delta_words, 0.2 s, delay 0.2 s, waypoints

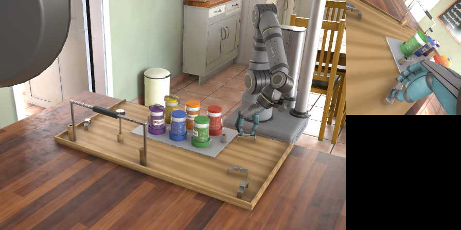R 279 661 1287, 0 100 0, -100 0 -1, 21, tips 13 23 105, 20 56 105, 6 56 106. Base. Camera 705, 1 42 91, 100 -2 0

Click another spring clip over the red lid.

R down 1 cw 1 close 15t500502500i500500500m500498499 B501500500
